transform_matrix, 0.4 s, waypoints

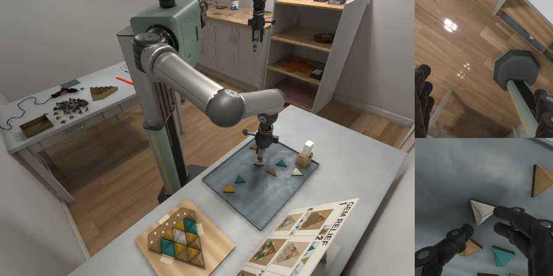R 478 -176 911, 0 1 -100, 12 99 1, 25, tips 0 -22 145, 23 21 146, 0 21 146, -23 102 129. L 368 425 1193, 0 0 -100, 0 -100 0, 126, tips 0 76 145, 23 -74 147, 0 -74 147, -23 -74 147. Base. Camera 465 -870 1653, -24 69 -68, 96 26 -7
right matrix: -0.992 0.124 -0.001 0.478 0.124 0.992 0.006 -0.176 0.001 0.005 -1.000 0.911; gripper: 0.025; thumb: 0.000 -0.022 0.145; index: 0.023 0.021 0.146; middle: 0.000 0.021 0.146; ring: -0.023 0.102 0.129
left matrix: 1.000 0.001 -0.002 0.368 0.001 -1.000 -0.002 0.425 -0.002 0.002 -1.000 1.193; gripper: 0.126; thumb: 0.000 0.076 0.145; index: 0.023 -0.074 0.147; middle: 0.000 -0.074 0.147; ring: -0.023 -0.074 0.147
base: 0.000 0.000 0.000

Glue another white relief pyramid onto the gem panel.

right matrix: -0.993 0.114 -0.007 0.480 0.114 0.993 0.008 -0.176 0.007 0.007 -1.000 0.878; gripper: 0.026; index: 0.023 0.021 0.147
left matrix: 1.000 0.001 -0.002 0.367 0.001 -1.000 -0.002 0.424 -0.002 0.002 -1.000 1.194
